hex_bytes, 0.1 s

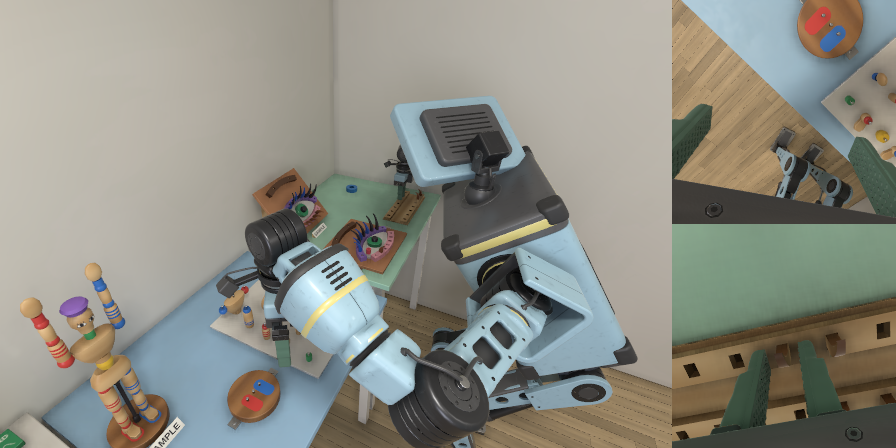R 293 716 1404, 0 100 0, 46 0 89, 24. L -94 495 429, -1 100 0, -9 0 100, 110. Base. Camera 1492, 0 53 85, 100 1 0

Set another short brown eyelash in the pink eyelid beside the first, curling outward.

7FC7FC805800800800C7D800800800800800800000800800800
